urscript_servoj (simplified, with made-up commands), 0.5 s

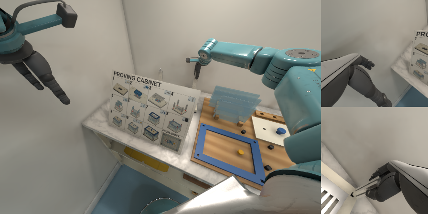R joints 106 52 -104 66 63 -62 59, 655 -484 152, 1 -7 -100, 82 -58 5, 19, tips 16 28 124, 24 62 125, 6 62 126. L joints 150 27 -111 112 99 -93 110, 458 140 343, 0 0 -100, -82 -57 0, 96, tips 15 12 123, 21 -106 124, 4 -106 125. Torso joints 271. Base. Head -22 46. Camera 157 -30 507, 65 -26 -72, -37 -93 0
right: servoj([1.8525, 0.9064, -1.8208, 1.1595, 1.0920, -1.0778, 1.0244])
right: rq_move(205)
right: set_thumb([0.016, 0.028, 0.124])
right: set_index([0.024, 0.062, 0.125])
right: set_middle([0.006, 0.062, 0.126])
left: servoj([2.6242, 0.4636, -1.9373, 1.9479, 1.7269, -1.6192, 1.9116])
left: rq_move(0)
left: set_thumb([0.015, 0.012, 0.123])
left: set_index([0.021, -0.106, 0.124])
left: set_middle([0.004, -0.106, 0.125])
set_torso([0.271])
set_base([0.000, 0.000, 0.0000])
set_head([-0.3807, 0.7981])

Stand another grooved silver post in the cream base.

right: servoj([1.8385, 0.9059, -1.8187, 1.1603, 1.0909, -1.0567, 1.0130])
right: rq_move(245)
right: set_thumb([0.017, 0.043, 0.120])
right: set_index([0.023, 0.055, 0.123])
right: set_middle([0.006, 0.056, 0.123])
set_base([0.000, 0.000, -0.0001])
